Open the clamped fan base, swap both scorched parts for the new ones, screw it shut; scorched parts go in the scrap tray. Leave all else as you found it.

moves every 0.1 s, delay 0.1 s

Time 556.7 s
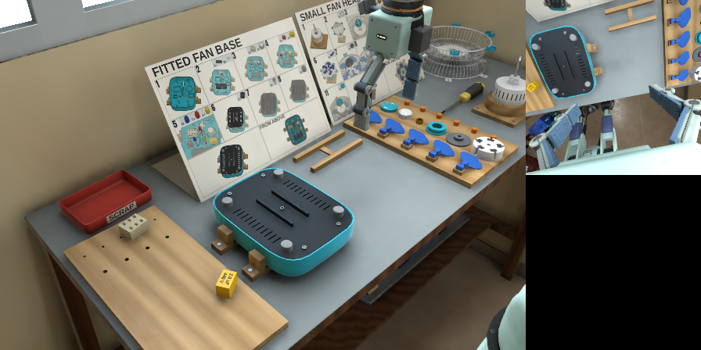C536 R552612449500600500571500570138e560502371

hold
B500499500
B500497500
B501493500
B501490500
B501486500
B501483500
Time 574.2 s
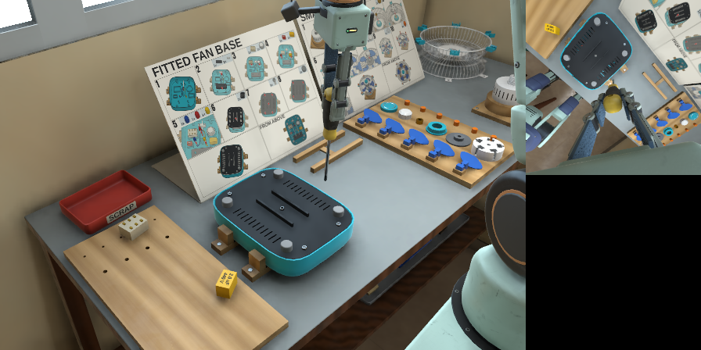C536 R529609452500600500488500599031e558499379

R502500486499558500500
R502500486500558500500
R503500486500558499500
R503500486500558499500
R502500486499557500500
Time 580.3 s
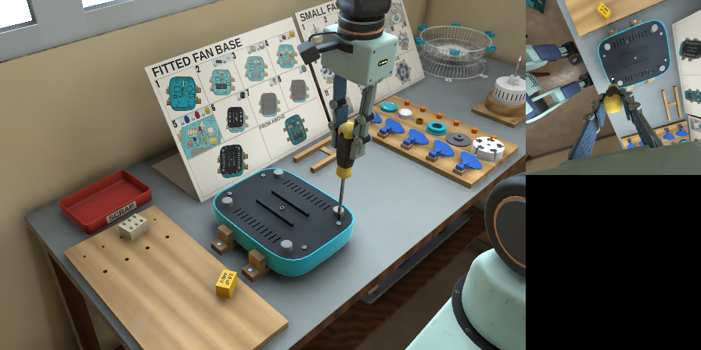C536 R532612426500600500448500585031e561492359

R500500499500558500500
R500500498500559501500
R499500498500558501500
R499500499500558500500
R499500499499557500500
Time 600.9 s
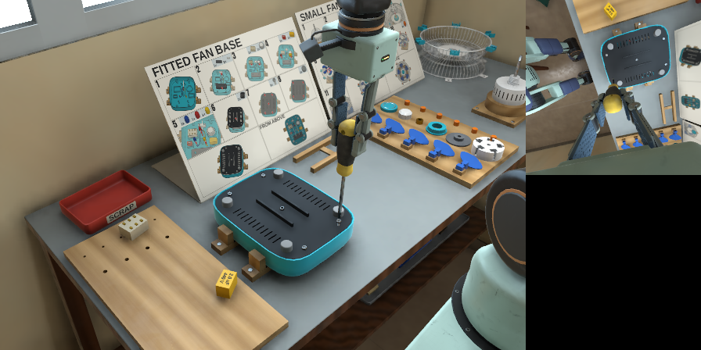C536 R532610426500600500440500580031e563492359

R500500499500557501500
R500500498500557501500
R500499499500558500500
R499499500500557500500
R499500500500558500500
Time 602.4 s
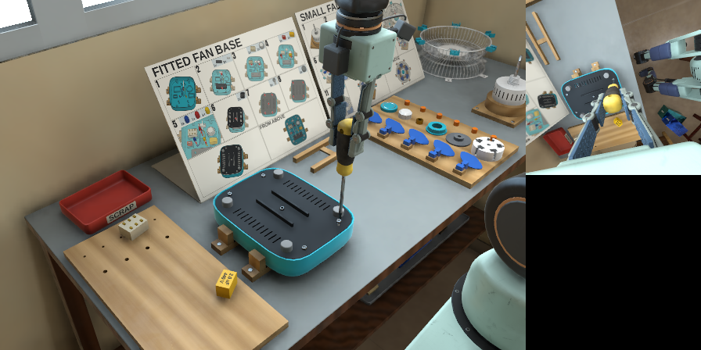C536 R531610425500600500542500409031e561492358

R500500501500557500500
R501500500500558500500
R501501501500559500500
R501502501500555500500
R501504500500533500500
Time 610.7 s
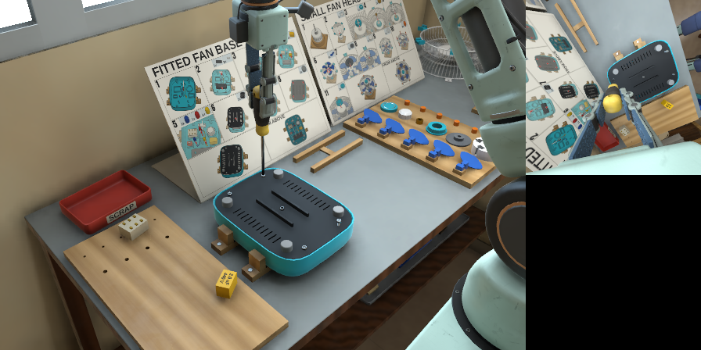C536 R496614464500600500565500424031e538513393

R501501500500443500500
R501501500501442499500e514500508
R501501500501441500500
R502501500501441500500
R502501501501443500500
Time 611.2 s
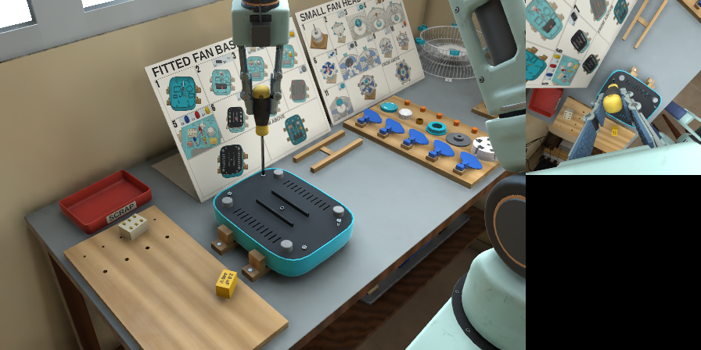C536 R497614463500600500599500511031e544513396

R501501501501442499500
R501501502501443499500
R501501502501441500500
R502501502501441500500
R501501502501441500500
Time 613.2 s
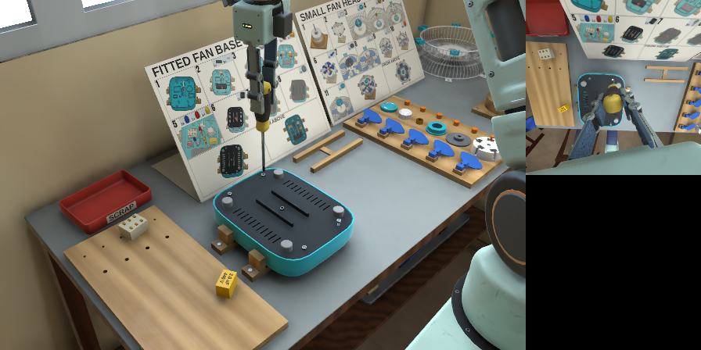C536 R497612463500600500568500573031e549513398

R499500500500557501500
R499500500500557500500
R499500500500558500500
R499500500500558500500
R499499500500559501500
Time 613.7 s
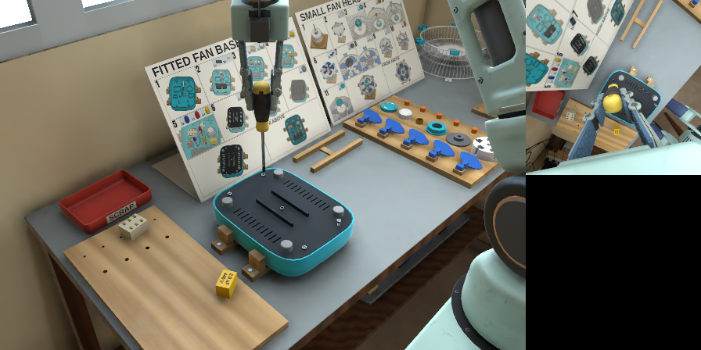C536 R497612463500600500599500485031e544512395

R499500501500558501500e492500496
R499500501500557500500
R500500501500558500500
R500500501500558500500
R501500501500559500500
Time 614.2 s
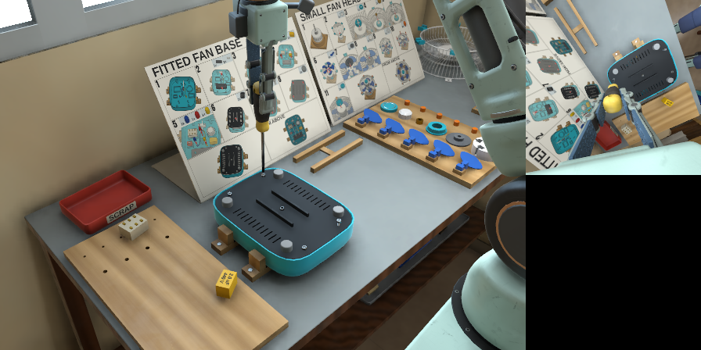C536 R496612464500600500533500406031e538512392

R501500501500557500500
R501501501500557500500
R501502501500554500500
R500504500500535500500
R500505500
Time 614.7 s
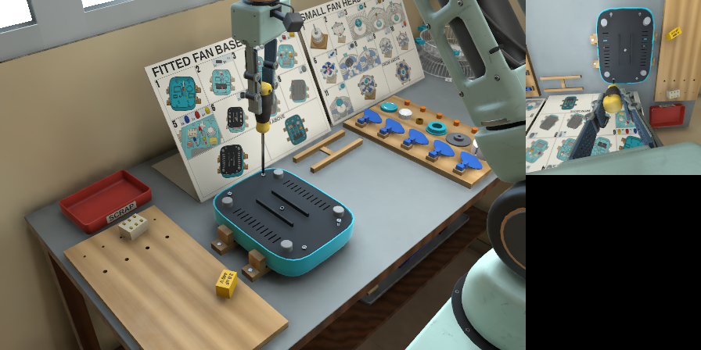C536 R497612465500600500437500422031e532513389

R500504500
R500502500500500500500
hold
hold
R500501500500476500500
R499501499500452500500e512498507
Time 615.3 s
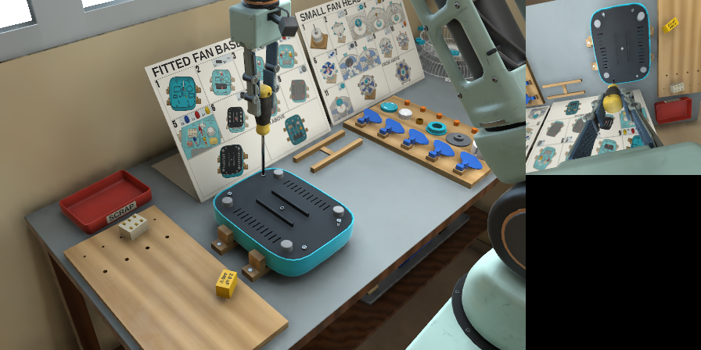C536 R497613464500600500436500423031e530514389

R500501499500442500500
R500501499500441500500
R500501500500440500500
R500501500500441500500
R501501500500443500500
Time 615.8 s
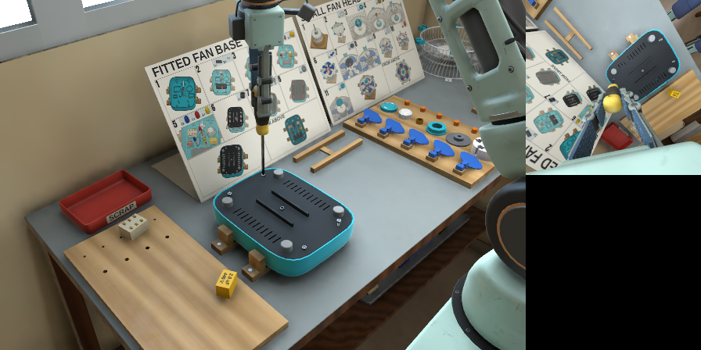C536 R496613464500600500538500407031e537512392

R501501500500443500500
R501501500500442499500
R501501500501441499500e514500508
R502501500501441500500
R502501501500441500500
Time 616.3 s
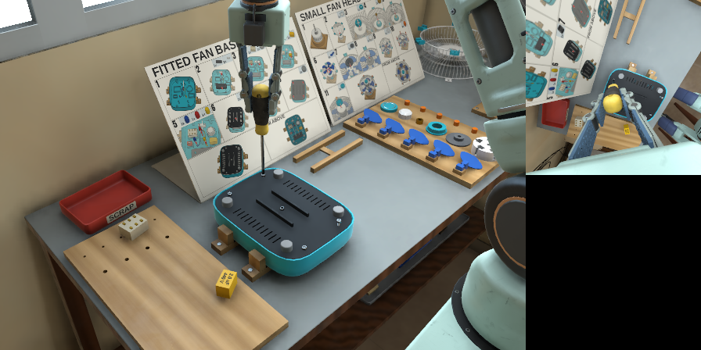C536 R496613463500600500599500490031e543512395

R502501501500442500500
R501501501501442499500
R501501501501442500500
R501501502501442500500
R501501502501442500500
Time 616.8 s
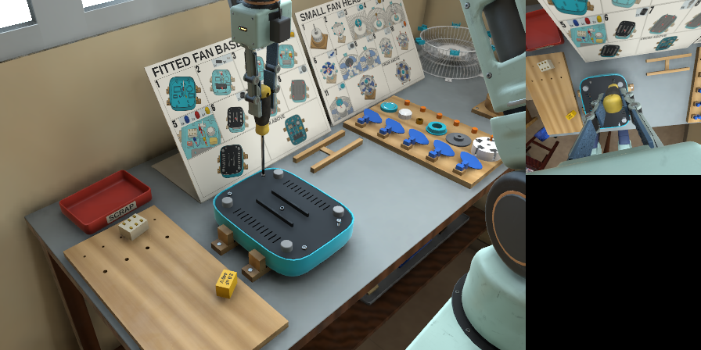C536 R497613463500600499556501583031e549514399

R501500502501441500500
R501500502501442500500e514505509
R500500502501443500500
R500500502501443500500
R500499502501447500500
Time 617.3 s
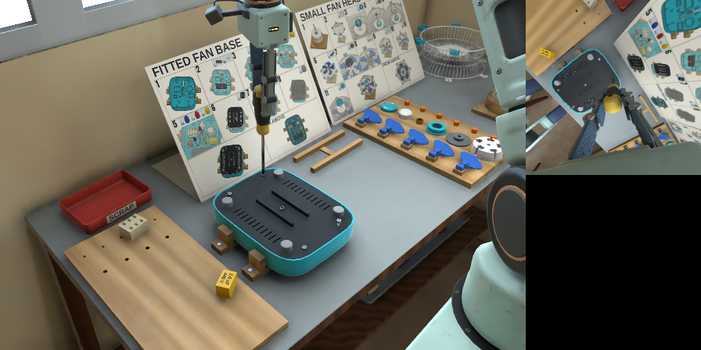C536 R497613464500600499453501588031e556516404

R500496502501466501500
R500493501501491501500
R499494500501522500500
R500498498500546500500
R500499498500557500500e491494492
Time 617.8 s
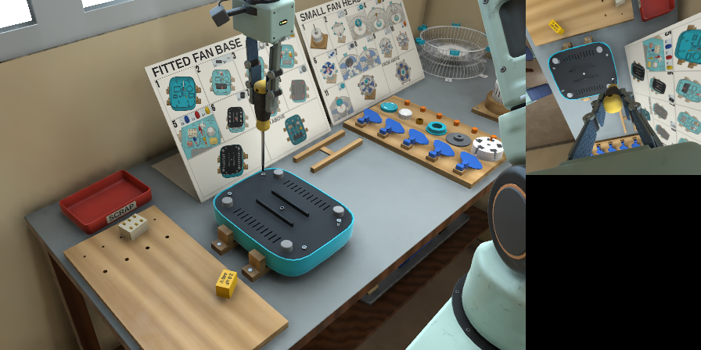C536 R497611464500600500439500579031e558517405

R500499498500557500500
R499500499500557500500
R499501499500558500500
R499500499500558500500
R500499499500558501500
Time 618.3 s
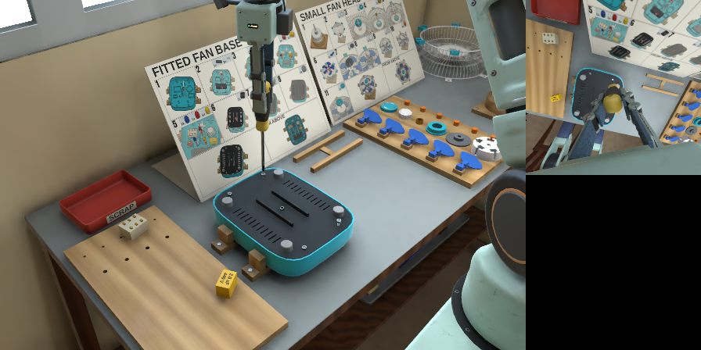C536 R497611464500600500541500591031e552514400

R499499500500558501500
R499500500500558500500
R499500500500558500500
R499500500500557500500
R499500500500558500500e491499496
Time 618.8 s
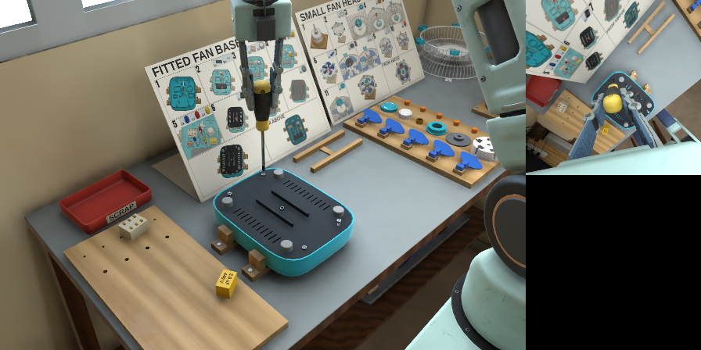C536 R497611463500600500600500506031e545512396

R499500501500557500500
R500500501500558501500
R500500500500558501500
R500500500500559500500
R500500501500557500500
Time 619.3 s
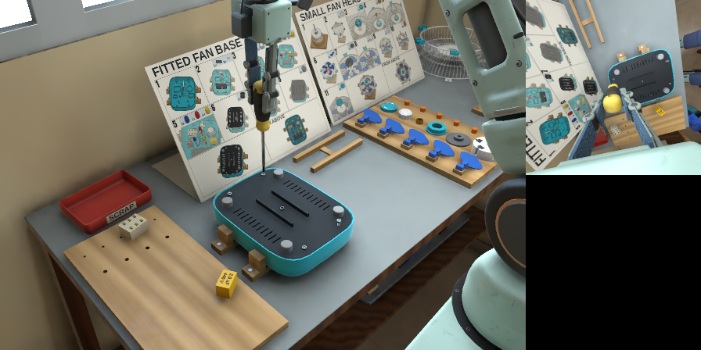C536 R497611464500600500543500410031e538512392

R500500501500558500500
R500500501500558500500
R500501501500558500500
R501502501500554500500
R501504500500534500500
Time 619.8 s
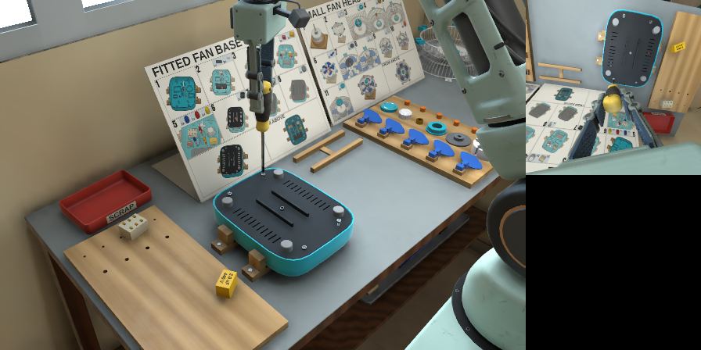C536 R497612464500600500450500413031e533512390

R500505500500512499500e500502501
R500504500e502502502
R500502500500500500500
hold
hold
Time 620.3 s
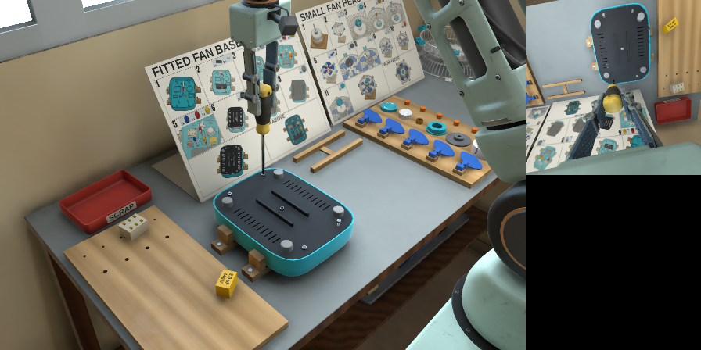C536 R497613464500600500433500425031e532513389

R500501500500476500500
R500501499500452500500
R500501499500442500500
R500501500500441500500
R500501500500441499500
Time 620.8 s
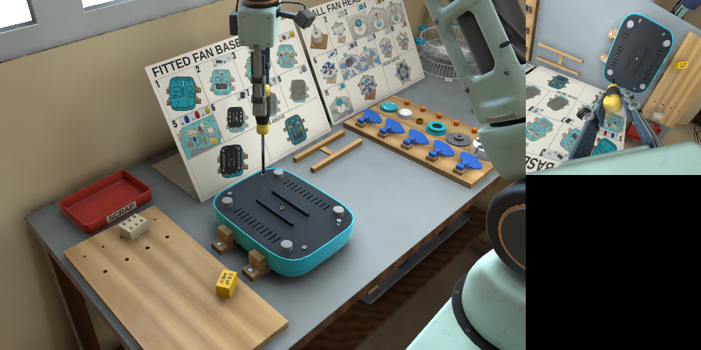C536 R496613464500600500506500400031e536512391

R500501500500442499500
R501501500500442500500
R501501500500442500500
R501501500500443500500e513500508
R501501500501442499500
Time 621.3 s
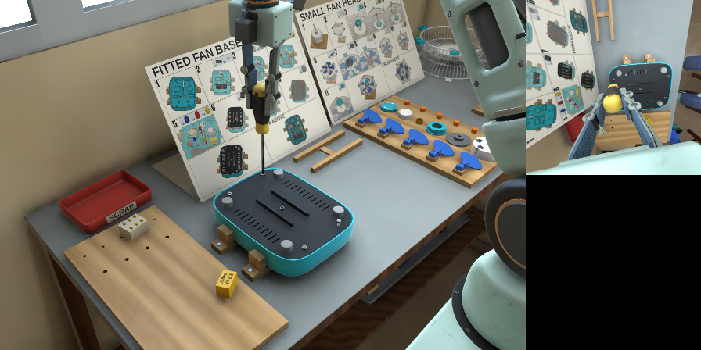C536 R496613463500600500586500448031e541512394

R502501500501441500500
R502501501501442500500
R501501501501442499500
R501501501501442499500
R501501502501443500500e514503509
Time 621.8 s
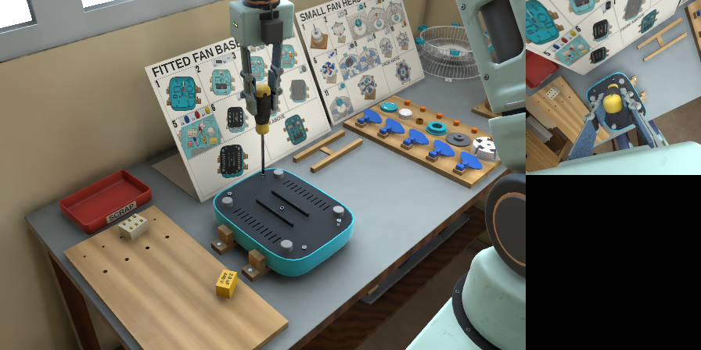C536 R497613463500600500586500551031e547513398

R502501502501442500500
R501501502501443500500
R501501502501441500500
R500500502501442500500
R500500502501443500500
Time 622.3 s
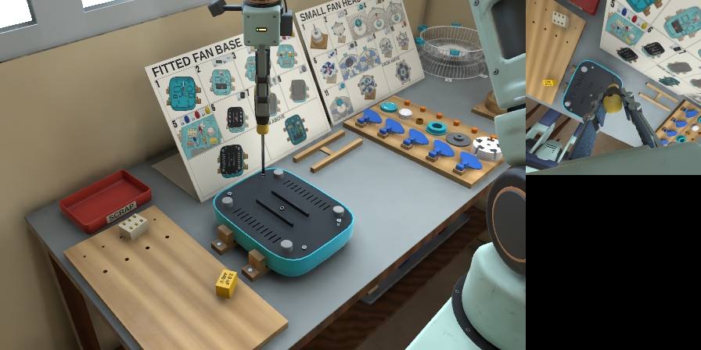C536 R498613463500600499483501599031e555516403

R500500502501442500500e513507510
R500499502501447500500
R500496502501465500500
R500493501501492500500
R500494500501522500500
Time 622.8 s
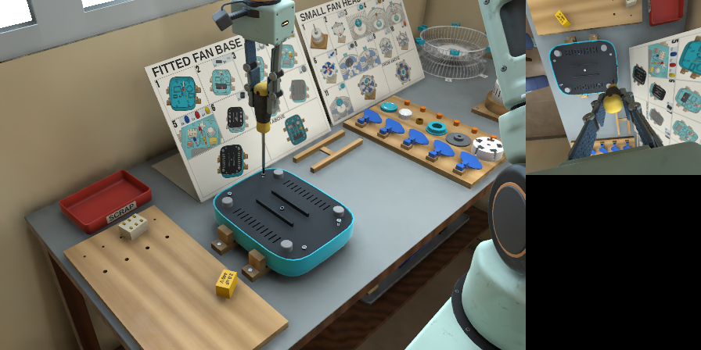C536 R498612464500600500423500563031e559518406

R500498498500546501500
R499499498500556501500
R499499498500558500500
R499500499500558500500
R500500499500558500500e490497493
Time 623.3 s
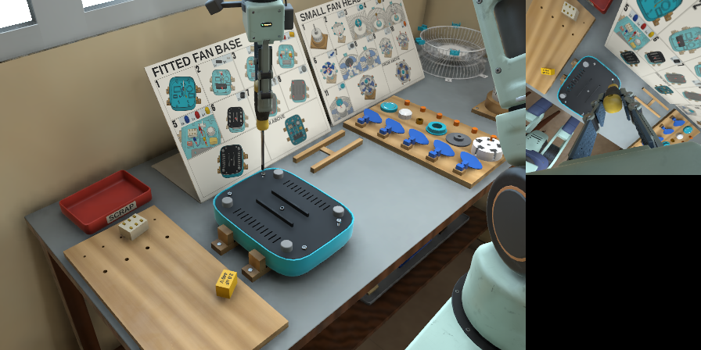C536 R497611464500600500499500600031e554514402

R500500499499557500500
R500500499500558500500
R498500500500559500500
R499499500500558501500
R499500500500558501500
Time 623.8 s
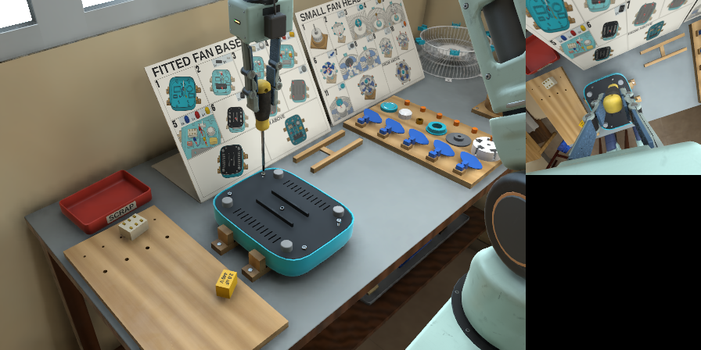C536 R497611463500600500592500538031e547512397

R500500500500558500500
R499500500500557500500
R499500501500557500500e491499495
R500500501500557500500
R500500501500558500500
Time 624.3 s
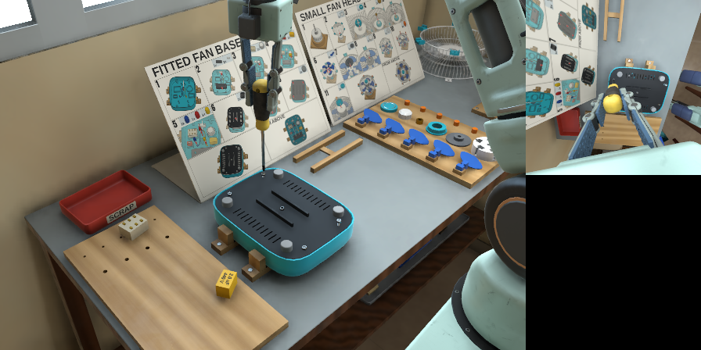C536 R497611464500600500584500445031e542512394

R499500500500558500500
R500499501500558500500
R500500501500558500500
R500500501500558500500
R500501500500557500500
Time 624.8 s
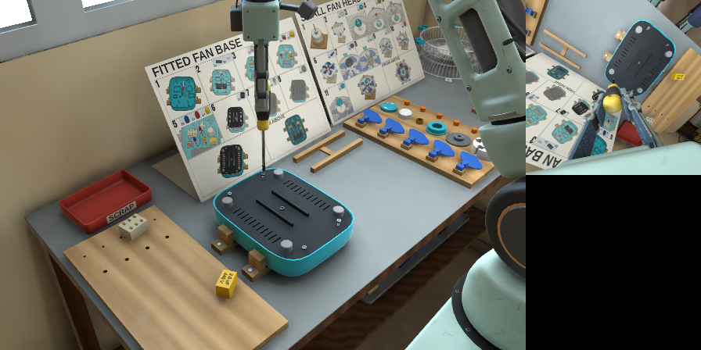C536 R496611464500600500490500400031e536512391

R501502500500554500500e492501496
R501505500500534500500
R501506500500513500500
hold
R500501500
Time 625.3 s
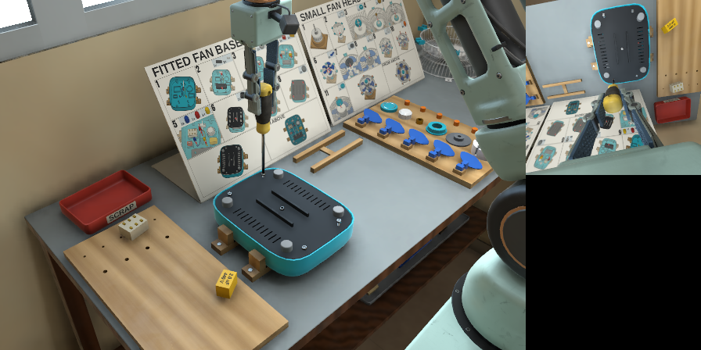C536 R497613464500600500433500425031e532513389

hold
hold
R499501499500476499500
R499501499500452499500
R499501499500441500500
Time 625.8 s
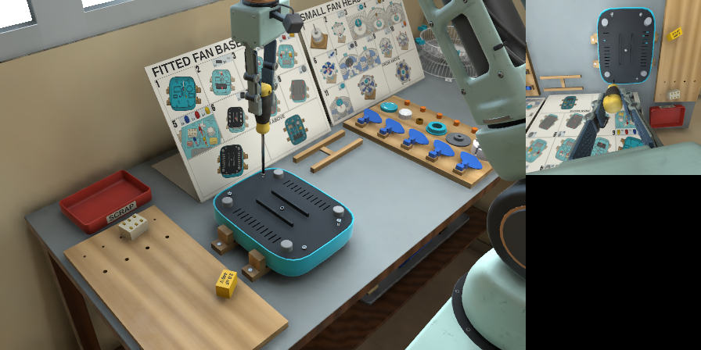C536 R496613464500600500453501412031e533513390

R501501500500441500500
R500501500500441500500
R500501500500441500500
R501501500500442500500e514500509
R501501500500443500500
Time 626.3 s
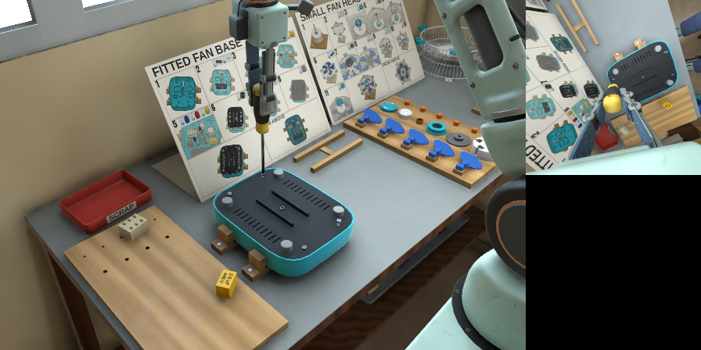C536 R496613464500600500556500417031e538512393

R501501500500442500500
R501501500500443499500
R501501500501441499500
R502501501501441500500
R502501501500442500500
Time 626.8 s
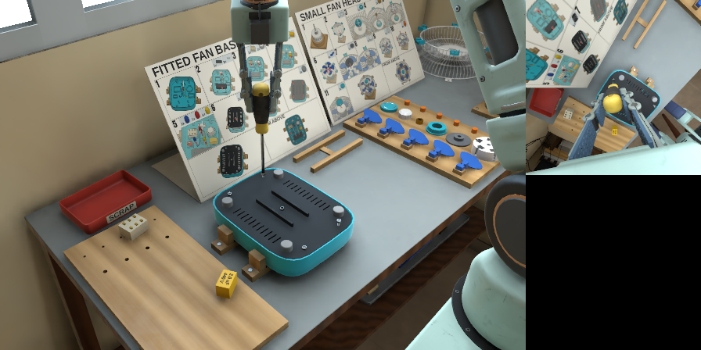C536 R497613463500600500599500511031e545512396

R502501502501442500500e514503509
R501501501501442500500
R501501502501442500500
R501501502501442500500
R501500502501442500500
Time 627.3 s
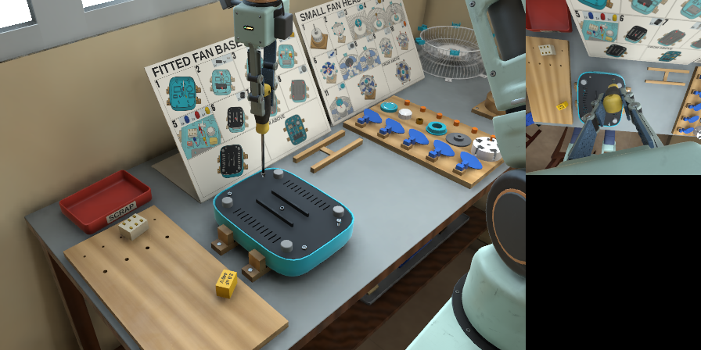C536 R497613463500600499536501593031e551514401

R500500502501442500500
R500500502501441500500e513506510
R500500502501442500500
R500499502501447501500
R500496502501467501500
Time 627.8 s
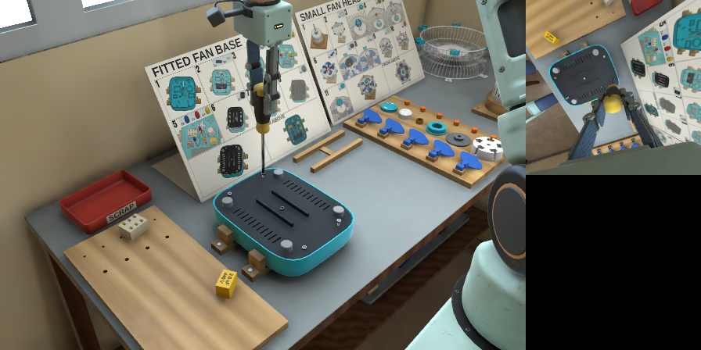C536 R497613464500600499436501576031e558517406

R499493501501491500500
R499494500501522500500
R500497498500546500500
R500499498500556500500
R500500499500557500500e491495493
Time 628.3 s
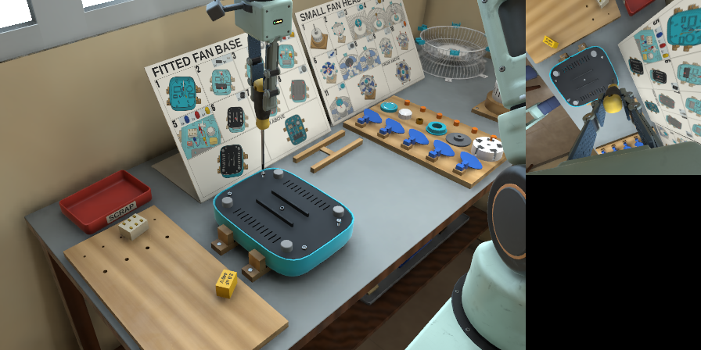C536 R497610464500600500457500590031e557516404

R500500499500557500500
R500500499500557501500
R499500499500558501500
R499500499500558500500
R499500499499558500500
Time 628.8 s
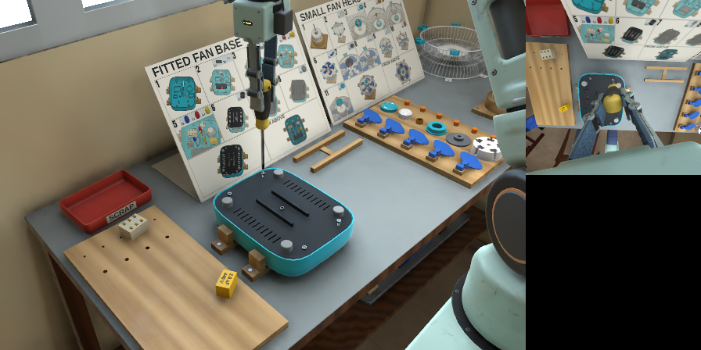C536 R497611463500600500560500580031e552513400

R498499500500557500500
R499499500500557500500
R499500500500559500500
R499500500500557500500e492499494
R499500501501558500500
